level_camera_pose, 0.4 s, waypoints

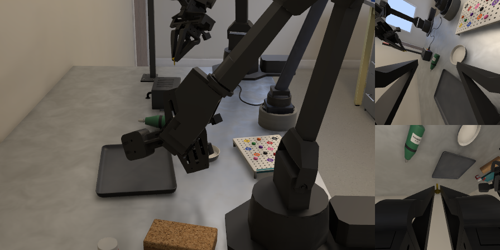R -28 280 1030, -43 76 -48, 52 -22 -82, 9. L 15 349 779, 14 32 94, 29 89 -35, 63. Camera 479, 0 41 91, 100 0 0
R493570507457576452552478418009 L504587445514532594529589465063

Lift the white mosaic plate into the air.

R493569509456576452556482419000 L518596457545540580479592466063
